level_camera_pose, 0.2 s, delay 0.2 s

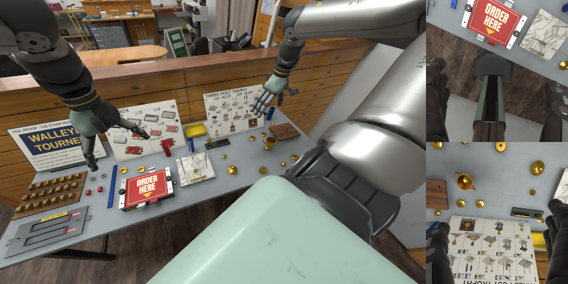R 254 382 547, -3 100 0, -87 -3 -50, 126, tips 0 -75 145, 23 74 147, 0 74 147, -23 74 147. L -268 318 259, 0 100 0, 77 0 63, 126, tips 0 76 145, 23 -74 147, 0 -74 147, -23 -74 147. Base. Camera 735, 0 75 66, 100 0 0
R563595387497600500413497450126t500500500i500500500m500500500r500500500 L433580315500600500577500563126t500500500i500500500m500500500r500500500 B500500500

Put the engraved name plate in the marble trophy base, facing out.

R571602385493600500403493475126
